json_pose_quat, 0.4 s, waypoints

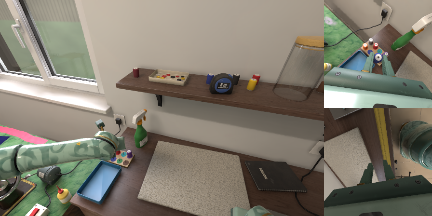R 316 -120 935, 24 1 -97, -97 -1 -24, 29. L 477 366 979, 57 36 -74, 54 -84 1, 23. Base. Head 18 34. Camera 125 28 1476, 79 26 -56, 31 -95 0
{"right": {"position": [0.316, -0.120, 0.935], "rotation": [0.090, -0.705, 0.699, -0.081], "gripper": 0.029}, "left": {"position": [0.477, 0.366, 0.979], "rotation": [0.100, -0.894, -0.264, -0.349], "gripper": 0.023}, "base": [0.000, 0.000, 0.000], "head": [0.314, 0.594]}

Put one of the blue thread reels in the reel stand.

{"right": {"position": [0.316, -0.119, 0.935]}, "left": {"position": [0.478, 0.398, 0.905], "rotation": [0.114, -0.882, -0.301, -0.343], "gripper": 0.017}, "head": [0.314, 0.596]}
